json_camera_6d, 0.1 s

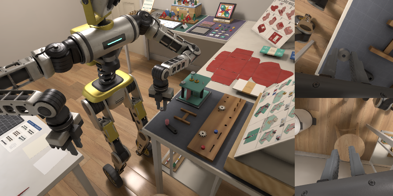R -241 171 634, 8 76 65, 26 -64 72, 20. L 73 48 945, 8 76 64, 91 21 -36, 23. Base. Camera 715, -8 -76 -65
{"right": {"position": [-0.241, 0.171, 0.634], "rotation": [-0.962, -0.110, 0.250, 0.260, -0.644, 0.719], "gripper": 0.020}, "left": {"position": [0.073, 0.048, 0.945], "rotation": [0.409, -0.614, 0.675, 0.909, 0.210, -0.359], "gripper": 0.023}, "base": [0.000, 0.000, 0.000]}

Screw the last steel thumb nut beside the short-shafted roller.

{"right": {"position": [-0.241, 0.171, 0.634], "rotation": [-0.962, -0.109, 0.250, 0.260, -0.644, 0.719], "gripper": 0.020}, "left": {"position": [0.082, 0.012, 0.922], "rotation": [0.253, -0.640, 0.725, 0.964, 0.105, -0.243], "gripper": 0.001}, "base": [0.000, 0.000, 0.000]}
